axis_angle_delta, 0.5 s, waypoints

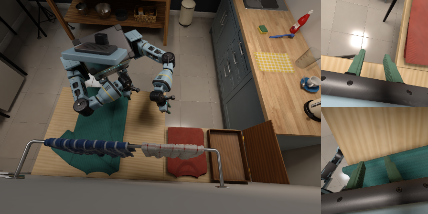R 390 6 90, 0 1 -100, 80 -59 -1, 42. L 657 202 111, 28 37 -88, 80 -60 0, 40. Base. Camera 982 -123 1131, -34 25 -91, 53 85 4

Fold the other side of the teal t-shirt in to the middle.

right position: 0.0 0.0 0.0
left position: 0.0 0.0 0.0; rotation: 0.05 -0.87 -0.50 0.1
base: 0.4 3.2 -16.0
